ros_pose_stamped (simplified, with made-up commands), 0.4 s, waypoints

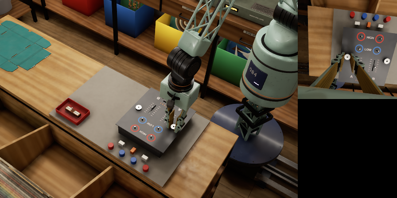R 737 137 100, 0 0 -100, 41 -91 0, 24. Base. Camera 1253 761 1154, -35 -56 -75, -87 49 4
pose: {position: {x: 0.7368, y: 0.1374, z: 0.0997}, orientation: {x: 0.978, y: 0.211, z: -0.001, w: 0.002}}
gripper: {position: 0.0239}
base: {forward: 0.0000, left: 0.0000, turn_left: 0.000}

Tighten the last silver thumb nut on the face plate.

pose: {position: {x: 0.7364, y: 0.1375, z: 0.1000}, orientation: {x: 0.934, y: 0.358, z: 0.002, w: 0.001}}
gripper: {position: 0.0389}
base: {forward: 0.0000, left: 0.0001, turn_left: 0.000}
